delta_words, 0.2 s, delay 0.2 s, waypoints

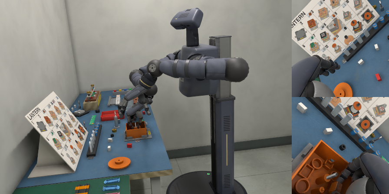R -102 516 1318, 2 100 10, -100 3 -7, 6, tips 15 32 124, 16 62 125, 7 45 63, -10 43 56, -22 42 51. L -78 362 1079, 0 100 0, 100 0 -9, 96, tips 15 12 123, 21 -106 124, 4 -106 125, -13 -107 122, -28 -104 102. Base. Camera 555, -2 26 97, 100 9 0

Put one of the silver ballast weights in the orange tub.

R right 2 down 2 near 1 tipaway 2 tipleft 2 close 6t501512496i502488496m500500500r501499500l501499501 L left 1 up 1 away 1 B500500499
